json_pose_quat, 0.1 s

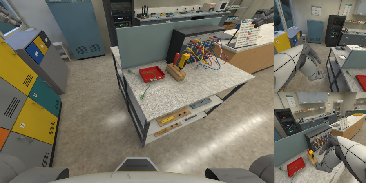R 522 -421 1341, 37 53 -76, 82 -57 -1, 18, tips 15 27 134, 17 75 135, 7 47 80, -11 43 71. L 521 424 1342, 37 -53 -76, -82 -57 0, 17, tips 15 -27 134, 16 -74 136, 7 -47 80, -11 -43 71. Base. Head 0 48. Camera 131 0 1412, 67 0 -74, 0 -100 0
{"right": {"position": [0.522, -0.421, 1.341], "rotation": [0.161, -0.833, -0.433, -0.303], "gripper": 0.018, "thumb": [0.015, 0.027, 0.134], "index": [0.017, 0.075, 0.135], "middle": [0.007, 0.047, 0.080], "ring": [-0.011, 0.043, 0.071]}, "left": {"position": [0.521, 0.424, 1.342], "rotation": [0.160, 0.832, -0.435, 0.304], "gripper": 0.017, "thumb": [0.015, -0.027, 0.134], "index": [0.016, -0.074, 0.136], "middle": [0.007, -0.047, 0.080], "ring": [-0.011, -0.043, 0.071]}, "base": [0.000, 0.000, 0.000], "head": [0.001, 0.836]}

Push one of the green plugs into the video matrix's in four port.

{"right": {"position": [0.522, -0.420, 1.341], "index": [0.016, 0.074, 0.135], "middle": [0.006, 0.047, 0.080], "ring": [-0.011, 0.044, 0.071]}, "left": {"position": [0.521, 0.425, 1.342], "gripper": 0.018, "thumb": [0.014, -0.026, 0.134], "index": [0.016, -0.075, 0.136], "middle": [0.006, -0.047, 0.081]}, "base": [0.005, 0.054, -0.072], "head": [0.001, 0.833]}
